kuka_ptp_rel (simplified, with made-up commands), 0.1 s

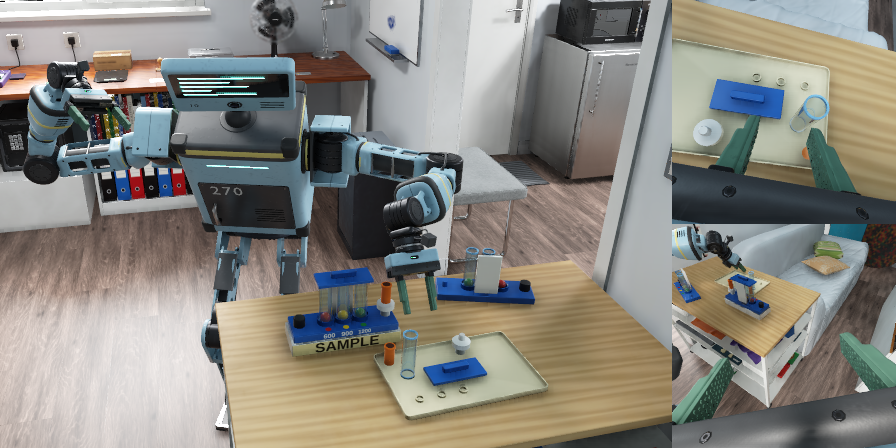R joints 65 75 39 132 -54 85 -2, 305 -296 423, 58 69 -42, 81 -53 25, 110. L joints 124 71 -89 97 -118 67 49, 625 494 145, 59 21 -78, 32 -95 -2, 50. Torso joints 337. Base. Camera 1865 409 975, -89 -7 -46, -9 100 1

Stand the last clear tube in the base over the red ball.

L: PTP_REL {A1 -0.38, A2 -2.56, A3 0.57, A4 -4.50, A5 2.65, A6 -1.33, A7 -4.73}
